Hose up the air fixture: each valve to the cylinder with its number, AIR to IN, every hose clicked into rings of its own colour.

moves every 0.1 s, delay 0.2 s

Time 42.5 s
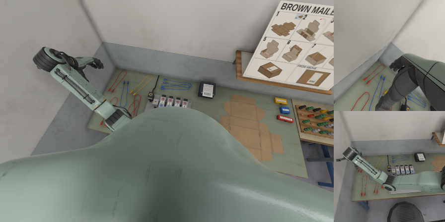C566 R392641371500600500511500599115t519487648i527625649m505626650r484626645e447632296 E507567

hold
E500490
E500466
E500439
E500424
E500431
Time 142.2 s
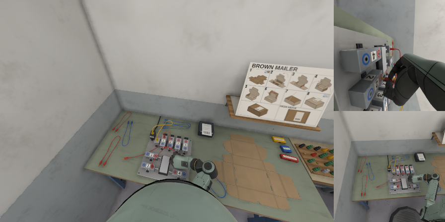C546 R518704340483566573402490485000t523541629i524567631m508554578r487551568e501668242 E507546

R501501496
R501501495i501496498r500500501
R501502494t501505498i501495498
R501502494t501506497i501494497m500500499r500501499
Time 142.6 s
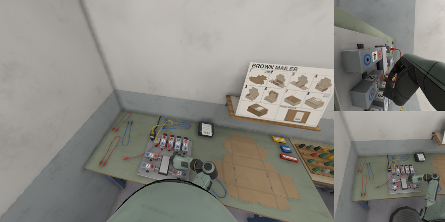C546 R518705339483566573402490485000t523541628i524567631m508554578r487551569e501668242 E507546

R501501495t502507497m500500498
R501500496i502493496
Rt502508497i502492496
Rt501506498i501494497
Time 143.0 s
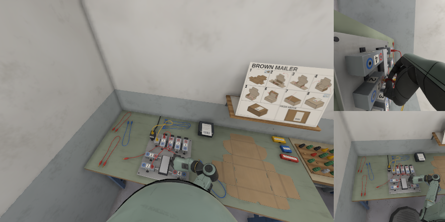C546 R519705337483566573402490485000t523542628i524567631m508554577r486552568e500668241 E507546

Rt501506497
hold
Rt501504498i500495497
R500501499t501508497i501492496m500500501r500499501
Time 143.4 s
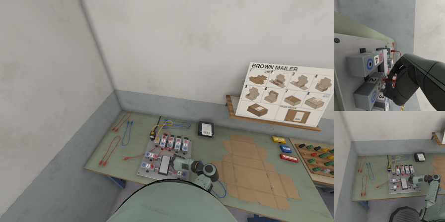C546 R519705336483566573402490485000t523542629i525567631m508554576r486552568e500668240 E507546

R500501498t502512494i502489493
R500501497t502513494i502488493
R501502498t503515492i503485491m500500499r500501499
R501503499t503516492i503484490
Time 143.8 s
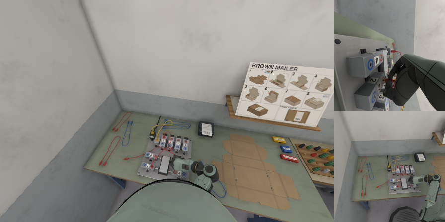C546 R519705336483566573402490485000t522542629i524567631m508554577r487551569e500668240 E507546

R500504499t503515492i503485490
R500504499t502518491i502481488
R500504500t503520489i502479486
Rt504523487i503477484
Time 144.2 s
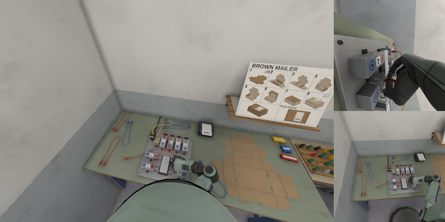C546 R519706335482566573402490485000t522542628i527568632m508554576r486552568e500668240 E507546

Rt505525485i505475481
Rt506524485i506475482
Rt505524486
Rt505522488i505478485
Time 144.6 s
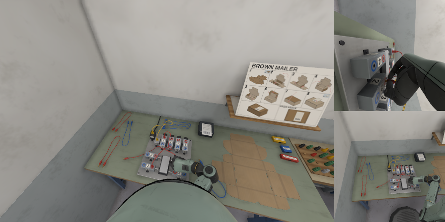C546 R519707335482566573402490485000t520543629i524568632m508554576r486552568e499668240 E507546

Rt502510495i502490494
Rt500499500i501500500
Ri500501500
R500499500
R500494502t500498500i499502500
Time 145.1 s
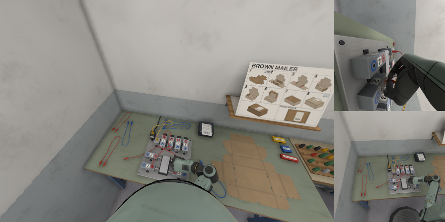C546 R519707335483566573402490485000t520542629i525568633m508554576r486552568e499668240 E507546

R500488504t501496500i500505499m500499505r500498504
R499484505t501494500i499506499m500498508r500499506
R499484505t501497500i499505499m500498509r500499506
R500490504i500502499m500500507r500499506
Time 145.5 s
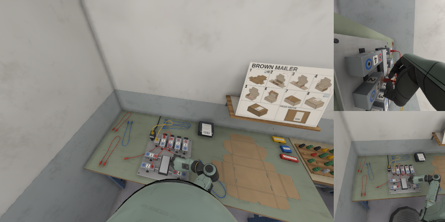C546 R519704336483566573402490485003t521540629i524571632m508553577r487551569e500668241 E507546

R500496502t501501500i500500499m500501505r500498505
Rm500501503r500499504
Rm500500502r500499503
Ri500499500
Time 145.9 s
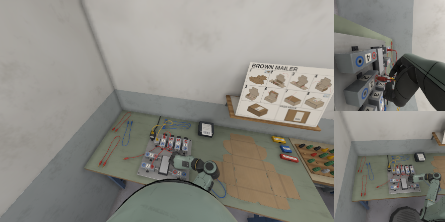C546 R519700338483566573402490485007t522537629i524575631m508552588r487549578e501668241 E507546

Rt500504500i500495500
R500501500i501495500
R500502500t500504500i501495500
Rt500503500i501495500
R500501500t500503500i500495500
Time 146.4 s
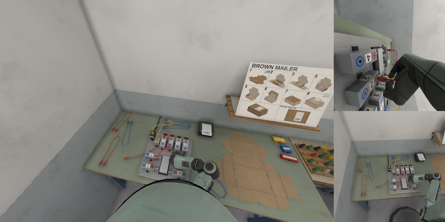C546 R519700338482566573402490485001t522541629i524571631m508552589r487548580e501668241 E507546

R500501500t500503500i500495500
R500502500t500504500i500495500
Rt500504500i501495499
R500503500t500500499i500499499
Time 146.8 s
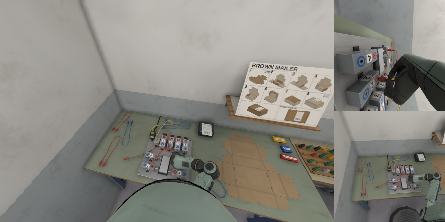C546 R519701338482566573402490485000t522544629i525566631m508552589r487548580e501668241 E507546

R500507500t501504497i501495497m500500499r500500499
R500509500m500500498r500501498
R500509500499500499500r500501497
R500511501t502505499m500500498
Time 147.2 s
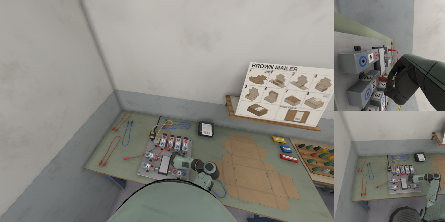C546 R519702338483566573402490485000t521545628i525564631m508552589r487548579e501668241 E507546

R500512502i501494498m500500498r500500498
R500511501t502506498i501493498
hold
Rt502507498i501492497m500500498r500500499
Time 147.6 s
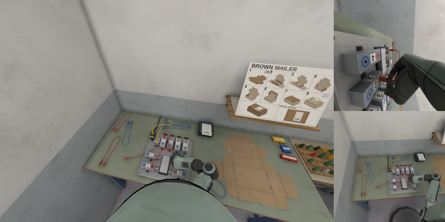C546 R519703338483566573401491485000t521546628i525565630m508552586r487549576e501668242 E507546

hold
Rt503508497i502491496r500500499
R500507501t502504498i501495498m499500500
R500502500t502495500i500505500m499500503r500500502
R500501501500500499500t501488501i498514500m500499504r500499505
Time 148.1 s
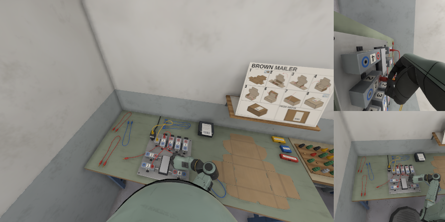C546 R519703338483566573401491485000t521546628i525565630m508552584r487549575e501668242 E507546

R500500501t501486502i498515501m500500504
R500497499t500491501i498511501
R500495499i499504500m500501502
R501490497
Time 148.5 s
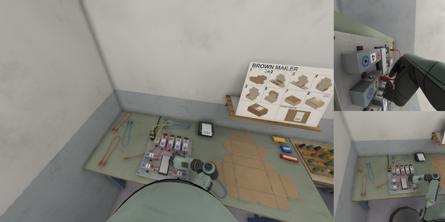C546 R519703337484567572401492486006t522538628i524574630m508552587r487548579e500668241 E507546

R502483494
R501474488
R500467484499501501500
R486471490494504501500
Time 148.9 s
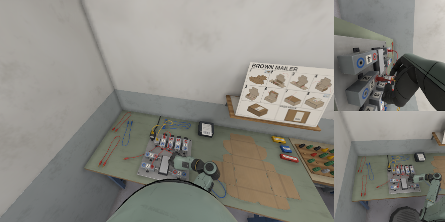C546 R519698336484567573401492486016t522532629i523581630m508552590r487548580e500668240 E507546

R468479501488508502500
R459486508486511503500
R459491510486511503500
R460493509487511503500
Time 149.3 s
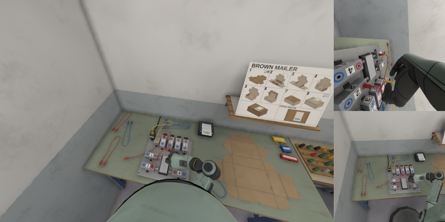C546 R513686332488573567401490493016t522532629i523581630m508552590r487548580e497668237 E507546

R461495508488511503500
R461497508489511504500
R460498508489512504500
R459499508489512504500
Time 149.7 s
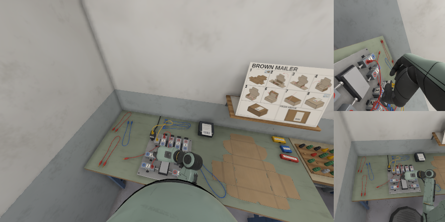C546 R496684335496586551402488513016t522532629i523581630m508552590r487548580e499668233 E507546

R460500507490512504500
R460501507490512504500
R458502507490513505500
R457504507490514505500
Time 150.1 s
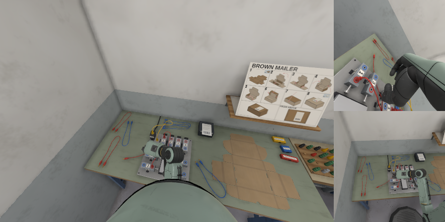C546 R478683338500593536407487534016t522532629i523581630m508552590r487548580e503668234 E507546

R456507506490515504500
R455511505490515504500
R456515505490516504500
R457521503491517504500
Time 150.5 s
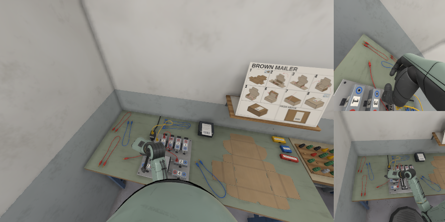C546 R462685340501598522416489552016t522532629i523581630m508552590r487548580e505668241 E507546

R460528502492517504500
R465532501492516504500
R471531499493514504500i500499500
R478527499495511503500
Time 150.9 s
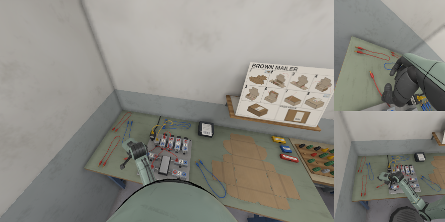C546 R440694341499600505434496575016t522532629i523581630m508552590r487548580e502668247 E507546

R484521499497508502500
R489515499498506502500
hold
hold
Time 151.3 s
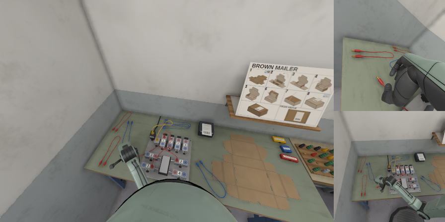C546 R430706340496600497449501586015t522532629i523580630m508552590r487548580e500668250 E507546

hold
hold
R499506503498500504500
R499512506495500508500
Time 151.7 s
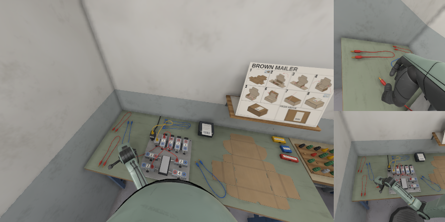C546 R429708340494600496451501587015t522532629i523580630m508552590r487548580e500668250 E507546

R499517508493499512500
R498519508493499514500
R500517506494500512500
R501513504496501509500
